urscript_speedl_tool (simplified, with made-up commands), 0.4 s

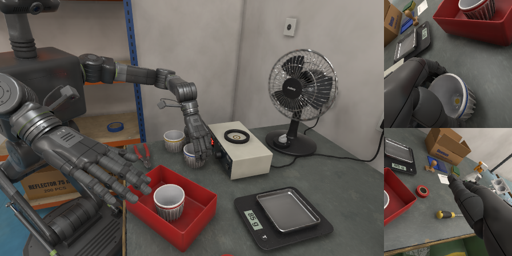R -164 298 306, 19 98 -6, 93 -20 -31, 28, tips 55 104 74, 27 140 101, 4 153 102, -17 142 101, -40 122 85. L 8 459 667, 0 100 -1, -41 1 91, 83, tips 15 1 124, 21 -96 125, 4 -98 125, -12 -99 122, -28 -99 105. Camera 512, 0 47 88, 100 -1 0

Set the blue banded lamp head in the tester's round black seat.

right: speedl(in_tool([0.000, 0.000, 0.000, 0.00, 0.00, 0.00]), a=5)
right: rq_move(182)
right: set_thumb([0.000, 0.000, 0.000])
right: set_index([0.000, 0.000, 0.000])
right: set_middle([0.000, 0.000, 0.000])
right: set_ring([0.000, 0.000, 0.000])
right: set_little([0.000, 0.000, 0.000])
left: speedl(in_tool([0.000, 0.000, 0.000, 0.00, 0.00, 0.00]), a=5)
left: rq_move(47)
left: set_thumb([0.000, 0.000, 0.000])
left: set_index([0.000, 0.019, 0.001])
left: set_middle([0.000, 0.015, 0.000])
left: set_ring([0.000, 0.014, 0.000])
left: set_little([0.000, 0.014, 0.006])
